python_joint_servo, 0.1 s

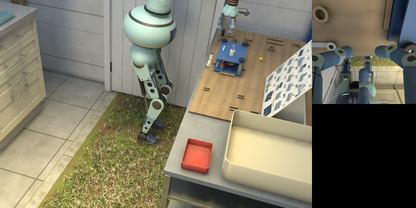R joints 8 20 120 0 36 112, 406 -60 970, -1 -1 -100, -50 -86 1, 42, tips 0 -29 147, 25 14 147, -25 14 146. Torso joints 310. Base. Camera 460 -1946 1755, -18 79 -59, 96 27 8
arm.servo_j([0.141, 0.348, 2.087, 0.008, 0.623, 1.951])
arm.gripper.move(0.042)
arm.move_thumb(0.000, -0.029, 0.147)
arm.move_index(0.025, 0.014, 0.147)
arm.move_middle(-0.025, 0.014, 0.146)
torso.move(0.310)
base.move(0.000, 0.000, 0.000)

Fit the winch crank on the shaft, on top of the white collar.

arm.servo_j([0.019, 0.361, 2.153, -0.008, 0.547, 2.350])
arm.move_index(0.025, 0.015, 0.147)
